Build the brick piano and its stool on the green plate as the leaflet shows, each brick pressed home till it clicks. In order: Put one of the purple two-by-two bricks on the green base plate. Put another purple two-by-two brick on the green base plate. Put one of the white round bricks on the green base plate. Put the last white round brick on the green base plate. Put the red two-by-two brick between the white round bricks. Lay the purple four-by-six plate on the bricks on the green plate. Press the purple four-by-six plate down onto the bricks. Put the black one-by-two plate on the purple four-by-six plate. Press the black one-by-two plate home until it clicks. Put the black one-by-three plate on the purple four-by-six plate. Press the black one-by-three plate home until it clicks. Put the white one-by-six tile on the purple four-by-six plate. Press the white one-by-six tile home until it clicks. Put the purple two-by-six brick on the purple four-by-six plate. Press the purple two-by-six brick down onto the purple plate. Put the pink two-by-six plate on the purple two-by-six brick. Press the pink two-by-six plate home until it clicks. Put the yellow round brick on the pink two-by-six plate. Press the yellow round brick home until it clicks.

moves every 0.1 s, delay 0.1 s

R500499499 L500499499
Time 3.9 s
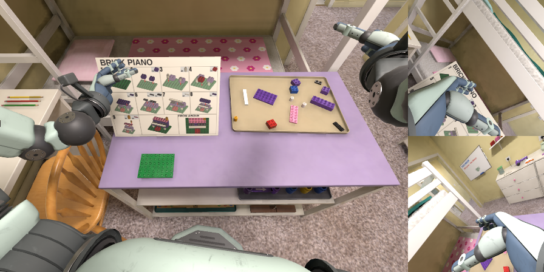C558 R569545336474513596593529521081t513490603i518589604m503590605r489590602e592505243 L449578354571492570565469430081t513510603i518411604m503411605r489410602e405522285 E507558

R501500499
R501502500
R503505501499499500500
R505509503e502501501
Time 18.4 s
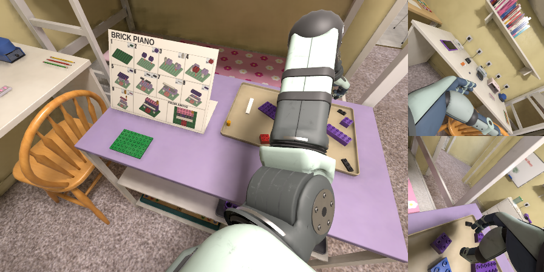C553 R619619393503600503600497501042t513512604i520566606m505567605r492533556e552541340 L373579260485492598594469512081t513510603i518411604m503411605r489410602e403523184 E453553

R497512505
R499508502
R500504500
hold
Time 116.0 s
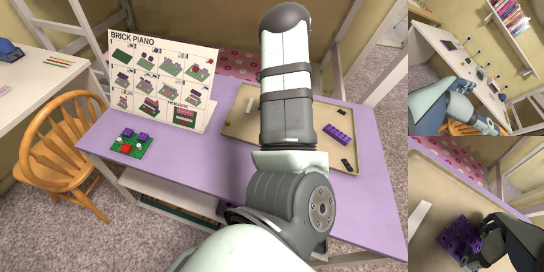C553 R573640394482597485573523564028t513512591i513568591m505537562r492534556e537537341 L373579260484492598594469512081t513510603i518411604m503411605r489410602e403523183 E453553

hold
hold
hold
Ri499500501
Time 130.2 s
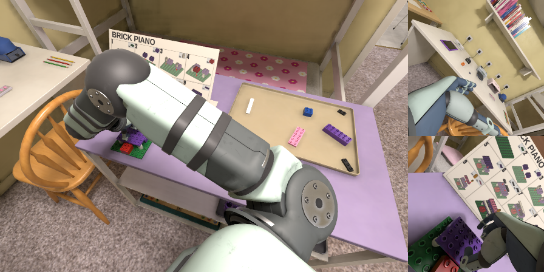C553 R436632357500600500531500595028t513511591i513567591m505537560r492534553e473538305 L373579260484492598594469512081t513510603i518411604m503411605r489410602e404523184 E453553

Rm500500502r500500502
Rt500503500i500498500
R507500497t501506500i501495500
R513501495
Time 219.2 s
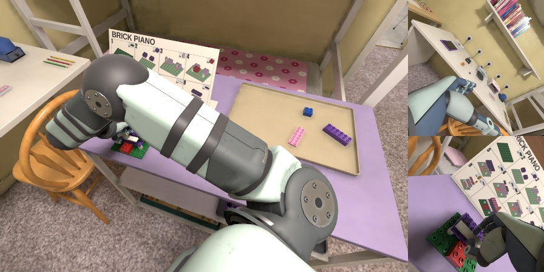C553 R432630349501600499531501595005t516526590i515550592m505538554r492536548e472539303 L373579260484492598594469512081t513510603i518411604m503411605r489410602e404523184 E453553

hold
hold
R503501500502499505500
R503502500504498510500
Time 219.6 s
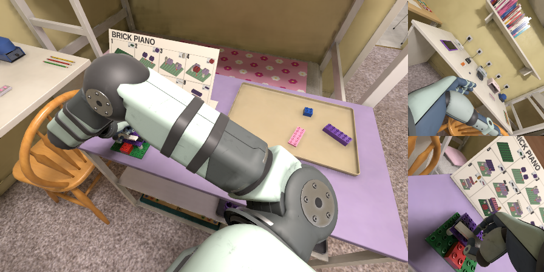C553 R432631349500600500531500595005t516526590i515550592m505538554r492536548e473538304 L373579260484492598594469512081t513510603i518411604m503411605r489410602e404523184 E453553

R503501500504497512500
R503502500504497512500
R503502500505497512500
R503503500504497511500t499504498
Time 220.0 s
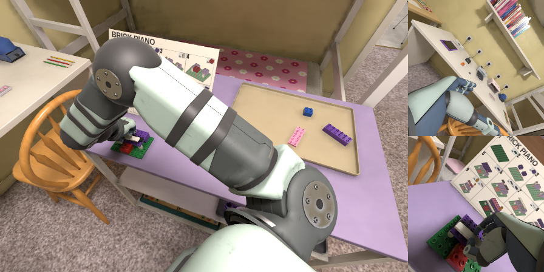C553 R432632350483598505527499596005t516526590i515550592m505538554r492536548e477534308 L373579260484492598594469512081t513510603i518411604m503411605r489410602e404523184 E453553

R502503500502498507500
R502503500
R502502500
hold
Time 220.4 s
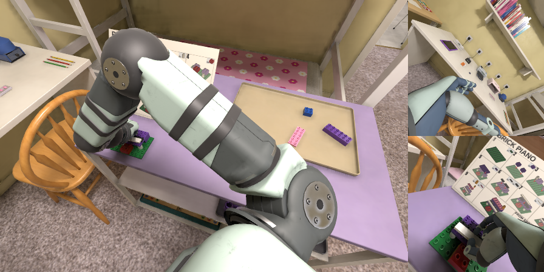C553 R432633350475596507525499597005t515526590i515550592m505538554r492536548e478534310 L373579260484492598594469512081t513510603i518411604m503411605r489410602e404523184 E453553

R501500500
hold
hold
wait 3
R501499499501502503500
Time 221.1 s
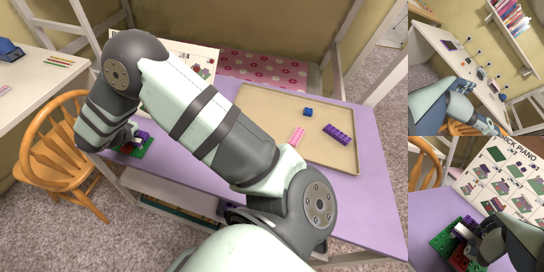C553 R432633350475597507525499597005t515526590i515550592m505538554r492536548e478534310 L373579260484492598594469512081t513510603i518411604m503411605r489410602e404523184 E453553

R500499498501504506500
R500500498500503505500
hold
hold
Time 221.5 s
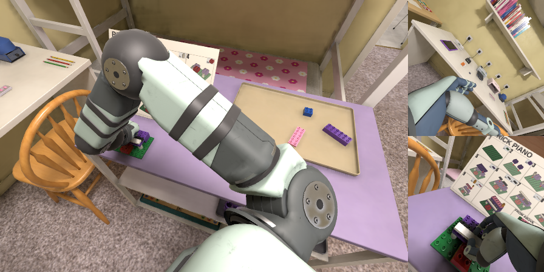C553 R432633349470595509529500596005t515526590i515550592m505538554r492536548e478534310 L373579260484492598594469512081t513510603i518411604m503411605r489410602e404523184 E453553

R501499500
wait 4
R501500500500501500500
R501502500
R501503500499501500500
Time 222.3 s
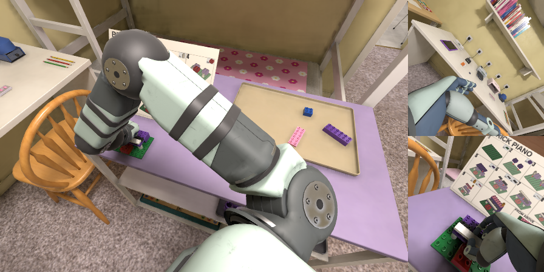C553 R432633349470595509530500596005t515526590i515550592m505538554r492536548e478534310 L373579260484492598594469512081t513510603i518411604m503411605r489410602e404523184 E453553

R502502500
R502502500
R502503500
hold
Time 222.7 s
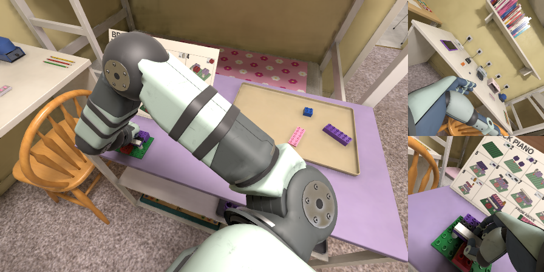C553 R432634349470595509530501595006t515526590i515550592m505538554r492536548e478535310 L373579260484492598594469512081t513510603i518411604m503411605r489410602e404523184 E453553

Rt499504498
hold
hold
R501500500
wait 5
Rt499502499i500498499
Rt500499500i500499500
R501499500i500501500
hold
R501495500t500499500i500502500
R502492500500500499500t499497500i499505500m500499502r500499502
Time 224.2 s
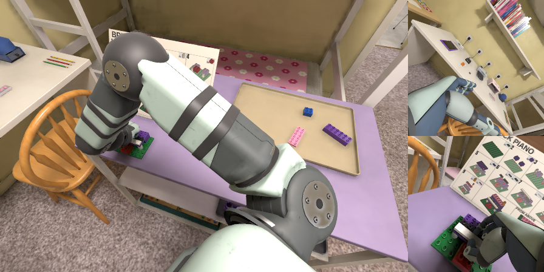C553 R432634349470595508530501595007t515525590i515550592m505538554r492536548e478535310 L373579260484492598594469512081t513510603i518411604m503411605r489410602e404523184 E453553

R501492500499500495500t499496501i499506500m500499505r500499504
R500495500497500490500t499498501m500499506r500499505
R499496501496500487500m500500505r500499504
R499497501496500486500m500500504r500499503
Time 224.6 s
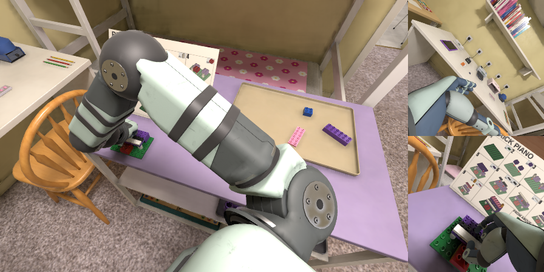C553 R432632349480598506530500595012t514521591i514556592m505536559r492534552e476535308 L373579260484492598594469512081t513510603i518411604m503411605r489410602e404523184 E453553

R500497501496500486500
R500496500496500487500r500500502
R500497500497500492500r500500501
hold
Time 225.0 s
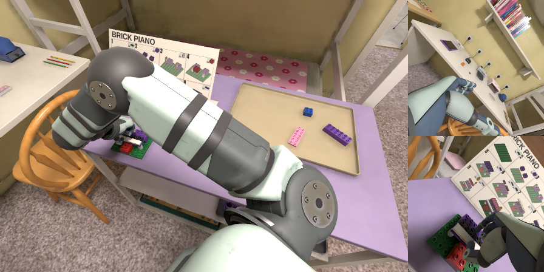C553 R432631349499600500530500595012t514522591i514557592m505536562r492534555e472538304 L373579260484492598594469512081t513510603i518411604m503411605r489410602e404523184 E453553

hold
hold
R501499500501478500500t501504500i501496500
R501499500501457500500t501505500i501494500
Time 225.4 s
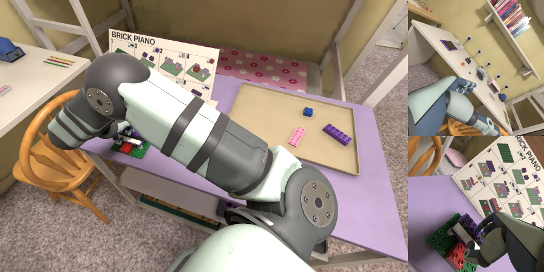C553 R432631350500600500519500598011t514522591i514556592m505536562r492534555e474536305 L373579260484492598594469512081t513510603i518411604m503411605r489410602e404523184 E453553

R502499499500447500500
R502500500499446500500i500494500
R501500500499446500500i501494500
R501500500500446500500t500501500i501494500
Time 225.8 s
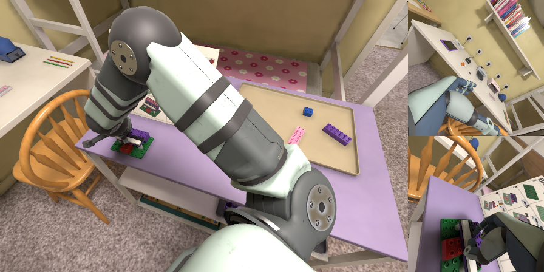C553 R432631349501600500445501584003t515527591i515549592m505536562r492534555e486526313 L373579260485492598594469512081t513510603i518411604m503411605r489410602e404523184 E453553

R501500500500446500500t500502499i501494499
R502500500500450501500t499504499i500495499
R504501499500468501500
R506503499499487501500t500504500
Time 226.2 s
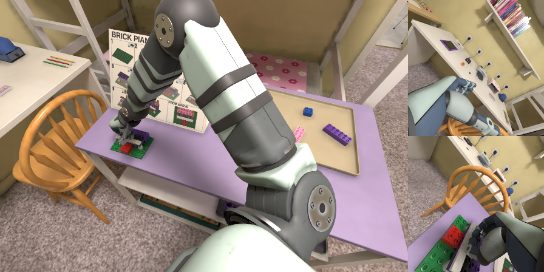C553 R432631349500600501406500533000t514530590i516543592m505536562r492534555e496527323 L373579260485492598594469512081t513510603i518411604m503411605r489410602e404523183 E453553

R505503498t500504500
Rt500504500
Rt500504500
Rt500500499
Rt501502498i501497498m500500499r500500499
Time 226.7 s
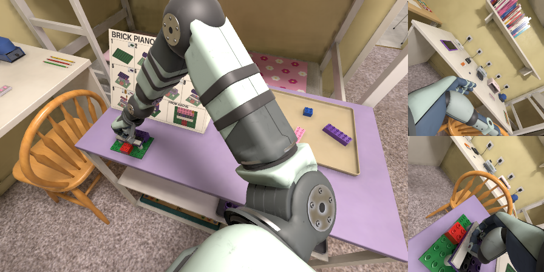C553 R433632349500600500405500531000t514534591i516543592m505536562r492534555e497527325 L373579260484492598594469512081t513510603i518411604m503411605r489410602e404523183 E453553

Rm500500498r500500498
Rt501502499m500500497r500500497
Rm500500497
Rr500500498
Rm500500498r500501498
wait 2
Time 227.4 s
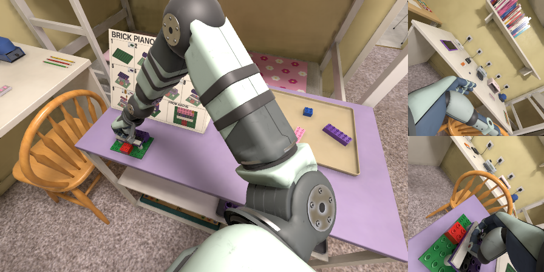C553 R433632349500600499405500531000t515533590i517542591m505537557r492535551e497527325 L373579260484492598594469512081t513510603i518411604m503411605r489410602e404523183 E453553

R501502500500500499500
R501504500
R501509500
R501512500
R501513500
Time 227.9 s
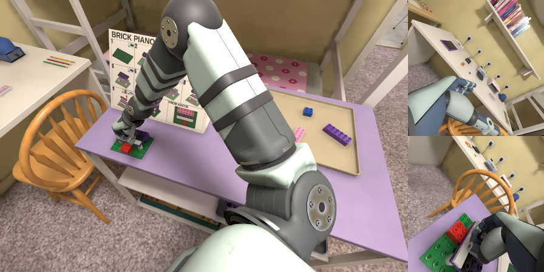C553 R433634349501600499405501531000t515533590i517542591m505537557r492535551e496529325 L373579260484492598594469512081t513510603i518411604m503411605r489410602e404523183 E453553

R502515500t500505499i500496499
R502515500t501507498i501495498m500501498r500500499
R503512500m500500498r500500498
R503508501m500500498
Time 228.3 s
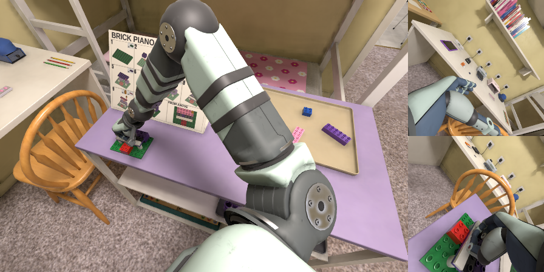C553 R432635350499600500405499531000t514532589i517541589m505537557r492535551e495531327 L373579260484492598594469512081t513510603i518411604m503411605r489410602e403523185 E453553

R503502500m500500498r500501498
R503493500
R503486500m500501498r500501498
R502487500
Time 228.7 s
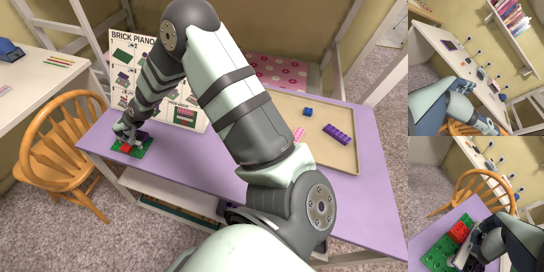C553 R433633349501600499405501531000t514533590i516541591m505537554r492536548e497528324 L373580260484492598594469512081t513510603i518411604m503411605r489410602e404523184 E453553

R502493499
hold
hold
hold
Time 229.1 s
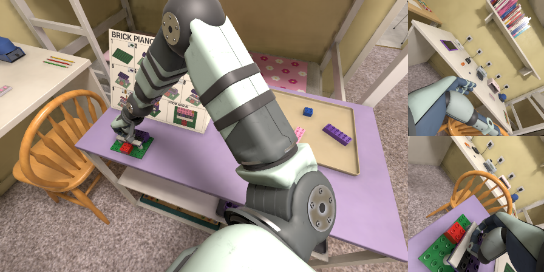C553 R433631349501600499405501531000t514533590i516542591m505538553r492536547e497527324 L373579260484492598594469512081t513510603i518411604m503411605r489410602e404523184 E453553

hold
Rt501502499i500498499m500500499
Ri500499499m500500501r500500501
Rt501501499m500499503r500499502
Rr500499503
Rm500499503
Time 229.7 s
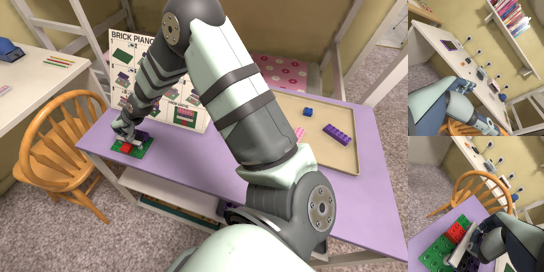C553 R433631349501600499405501531000t515533590i516542591m505537555r492535548e497527324 L373579260484492598594469512081t513510603i518411604m503411605r489410602e404523183 E453553

Rr500500502
R501498500
R501489500t500496501i500505501m500500502r500500502
R501478499500502501500t499488501i498515501m500499503r500499503
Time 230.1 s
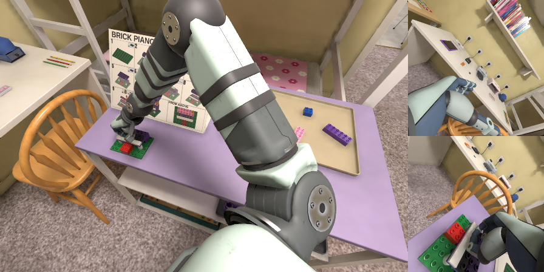C553 R433629349501600499405501531000t515532590i516543591m505536557r492535551e498526323 L373579260484492598594469512081t513510603i518411604m503411605r489410602e404523183 E453553

R502464499501504501500t499483501i497521501m500499503r500499504
R504453499501506502500t499485501i498518500m500500504r500499504
R506446499501508502500t499490501m500501503
R509446500501510502500t500496499i500503499
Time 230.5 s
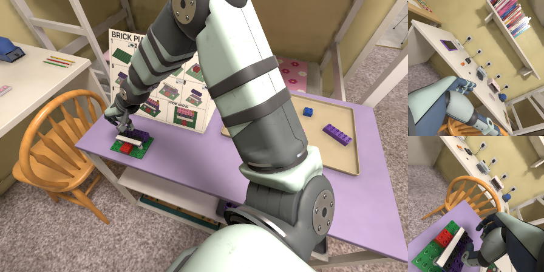C553 R434612349498600501408498539022t513515591i514564592m505536561r492534555e505515316 L373579260484492598594469512081t513510603i518411604m503411605r489410602e404523183 E453553

R519451503501511502500t500499499
R532461505501512501500
R544477507501512501500
R552491508501513501500
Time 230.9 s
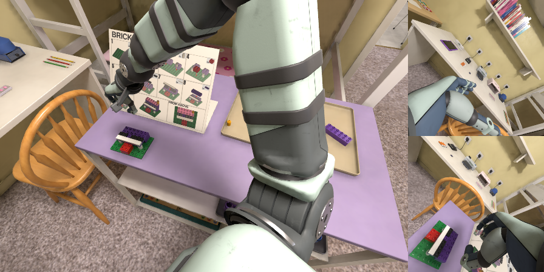C553 R443596351496600503415495552024t513514590i514564591m505536562r492534556e514506309 L373579260484492598594469512081t513510603i518411604m503411605r489410602e404523184 E453553

R557499509501514501500
R557500509501514501500
R557501509500514501500
R556502509500515500500e498489472
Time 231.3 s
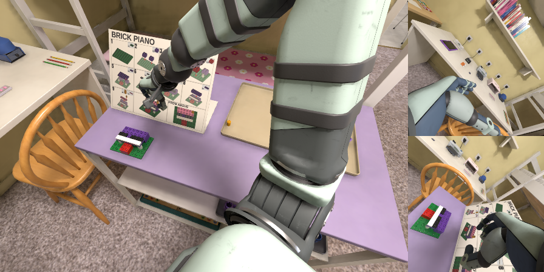C553 R469595355495600505429493570024t513514590i514564591m505536562r492534556e532501304 L373579260485492598594469512081t513510603i518411604m503411605r489410602e404523184 E453553

R556501508500516500500e471487459
R555498507501516500500e470491465
R556499506501517500500e482496480
R558500507501517500500e486499488
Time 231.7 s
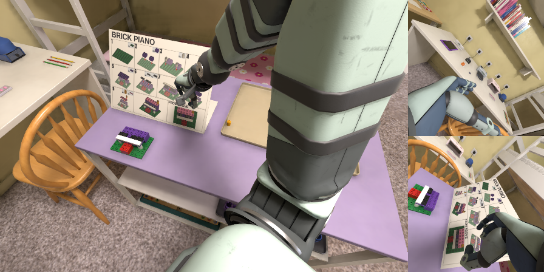C553 R493595359497600507448492585024t513514590i514564591m505536562r492534556e524497291 L373580260484492598594469512081t513510603i518411604m503411605r489410602e404523184 E453553

R557501507500517500500e485501495
R557501507500518500500e483504500
R557501505500518500500e483505506
R557501504500518500500e484507511
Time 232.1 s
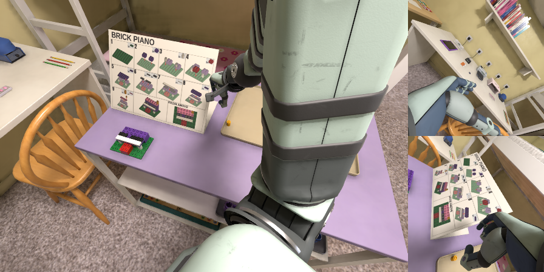C553 R516595362498600509471491595024t513514590i514564591m505536562r492534556e517498290 L373579260484492598594469512081t513510603i518411604m503411605r489410602e403523184 E453553

R557500503500518499500e485508517
R557501502500518499500e488509522
R558501502500518500500e491511527
R558500501500518500500e499511527
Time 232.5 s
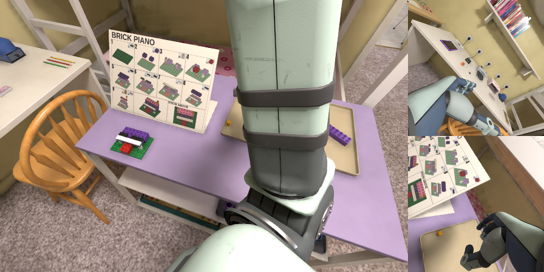C553 R540595363501600509496491600024t513514590i514564591m505536562r492534556e513501299 L373580260484492598594469512081t513510603i518411604m503411605r489410602e403524184 E453553

R557500500499517500500e511506521
R558500499499518500500e519503519
R557501498500517500500e516507523
R557501498500517499500e516509524
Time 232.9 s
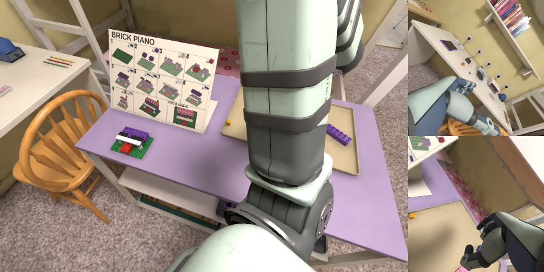C553 R561595363502600508519492598024t513514590i514564591m505536562r492534556e517503305 L373579260484492598594469512081t513510603i518411604m503411605r489410602e403523184 E453553

R556501498499517500500e521507519
R557500497499517500500e527505515
R557500496500516500500e529506513
R557500496500515500500e526512519
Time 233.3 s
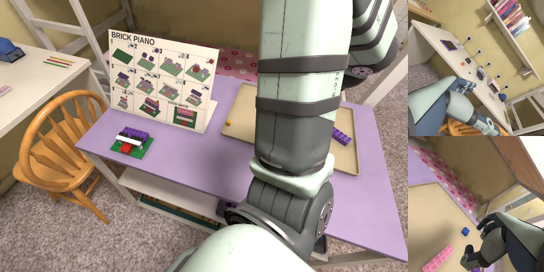C553 R584595362504600506542493591024t513514590i514564591m505536562r492534556e527506313 L373580260485492598594469512081t513510603i518411604m503411605r489410602e403523184 E453553

R557500496499515501500e524516522
R556501496499515501500e527515517
R556503495499514501500e530517516
R554507495499513500500e530521518
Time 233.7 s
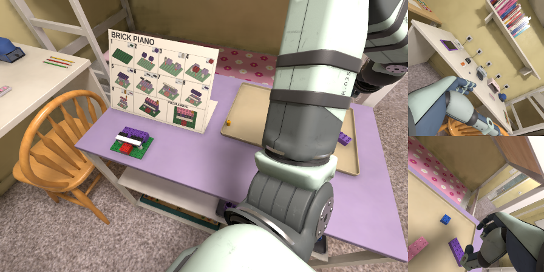C553 R608595361503600504560494580024t513514590i514564591m505536562r492534556e539511320 L373579260485492599594469512081t513510603i518411604m503411605r489410602e403523184 E453553

R544522496499512500500e528524519
R530539497499511501500e526526517
R516550498499511502500
R508554499499510501500
